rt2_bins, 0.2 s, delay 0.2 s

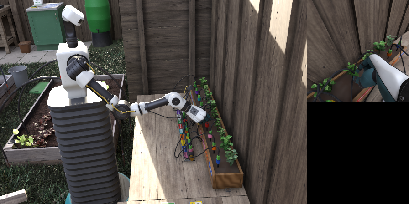R 692 -394 158, 63 32 -71, 44 -90 -1, 1, tips 15 35 124, 16 58 125, 7 45 63, -10 43 56, -22 42 51. Base. Camera 169 -1809 1066, 13 87 -47, 98 -18 -6

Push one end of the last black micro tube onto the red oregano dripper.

0 127 129 127 134 125 128 255 128 128 128 128 128 128 128 128 128 128 128 128 128 128 128 128 128 128
